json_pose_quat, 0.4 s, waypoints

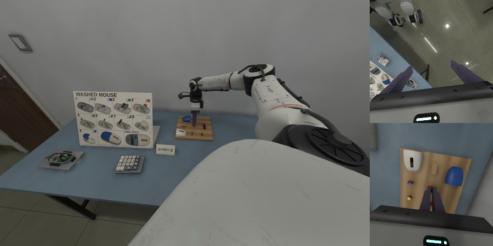R 448 -590 40, 0 0 -100, 56 -83 0, 6. L 519 319 420, 0 0 -100, 0 100 0, 128. Base. Head -52 40. Camera 122 -67 552, 47 -61 -64, -79 -61 0
{"right": {"position": [0.448, -0.590, 0.040], "rotation": [0.000, -0.956, -0.292, 0.000], "gripper": 0.006}, "left": {"position": [0.519, 0.319, 0.420], "rotation": [0.000, -0.001, 1.000, 0.000], "gripper": 0.128}, "base": [0.000, 0.000, 0.000], "head": [-0.915, 0.697]}

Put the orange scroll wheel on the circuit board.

{"right": {"position": [0.449, -0.590, 0.047], "rotation": [-0.001, -0.956, -0.293, 0.000], "gripper": 0.005}}
